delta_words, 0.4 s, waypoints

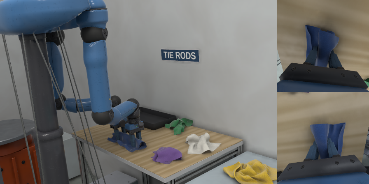R -74 667 1695, 0 100 0, -80 1 -60, 31. L -163 664 1808, 7 100 5, 80 -8 60, 39. Base. Camera 1544, -2 22 98, 100 9 0

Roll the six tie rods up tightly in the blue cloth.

R right 1 down 3 near 1 tipaway 0 close 5 L left 1 down 5 tipaway 1 tipright 1 open 6 B500500500
